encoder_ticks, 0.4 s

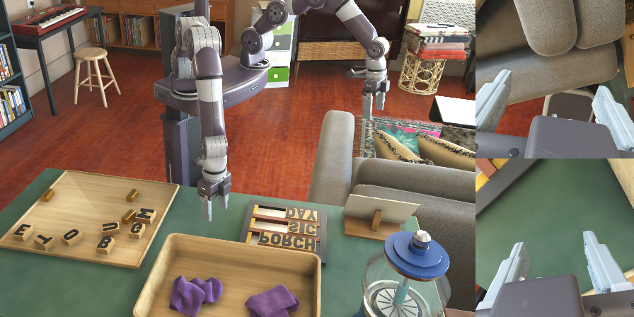R joints 35 39 34 86 2 21 -38, 388 -412 96, 1 0 -100, 4 -100 0, 64. L joints 6 39 9 81 1 42 -6, 568 234 258, 15 0 -99, 0 -100 0, 94. Torso joints 796. Base. Camera 1038 -1120 895, -53 66 -54, 77 64 3
2442,2487,2430,3030,2067,2287,1612,64,2112,2492,2152,2967,2063,2527,1974,94,796,0,0,2048

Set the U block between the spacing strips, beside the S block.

2644,2476,2439,3047,2053,2279,1576,64,2111,2493,2152,2967,2062,2527,1975,94,796,0,0,2048
